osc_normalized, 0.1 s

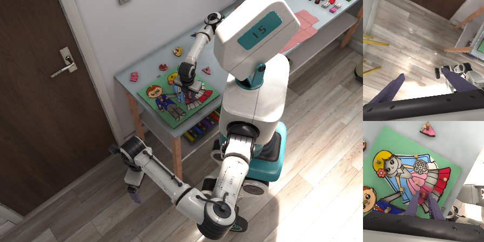R 340 -186 31, -4 -17 -98, -98 22 0, 27. L 349 404 266, 0 0 -100, 0 -100 0, 128. Base. Camera 84 754 1304, 17 -52 -84, -96 -28 -2

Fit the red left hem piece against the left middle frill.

[0.001, 0.000, 0.018, 0.000, 0.000, 0.000, 0.58, 0.000, 0.000, 0.000, 0.000, 0.000, 0.000, -1.00, 0.000, 0.000, 0.000]
